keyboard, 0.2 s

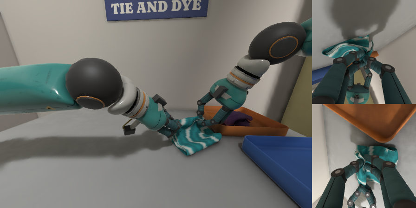R 156 152 322, -30 86 41, 36 50 -79, 0, tips 0 -9 147, 12 7 147, -12 6 148. L 54 151 287, 60 57 56, -35 -44 83, 0, tips 0 5 146, 12 -7 148, -12 1 145. Base. Head 6 17. Camera 207, 0 29 96, 100 0 0

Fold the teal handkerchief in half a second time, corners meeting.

R> f1 i1 L> r1 i4 e2 l1
